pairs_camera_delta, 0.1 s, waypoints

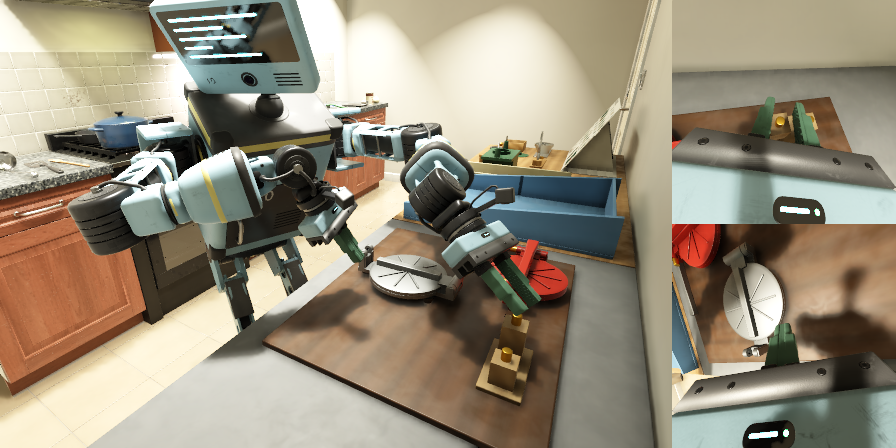R 38 59 734, 53 76 37, -49 63 -60, 0. L 274 113 560, 51 77 -39, -80 25 -54, 27. Base. Camera 452, -3 -92 -39

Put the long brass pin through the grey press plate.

R: position x=+1 y=-1 z=+0 rotation rx=-0.1 ry=-0.1 rz=+0.2 | L: position x=-1 y=+18 z=+10 rotation rx=+0.1 ry=+0.0 rz=+0.1 | base forward=+0 left=+0 turn_left=+0.0
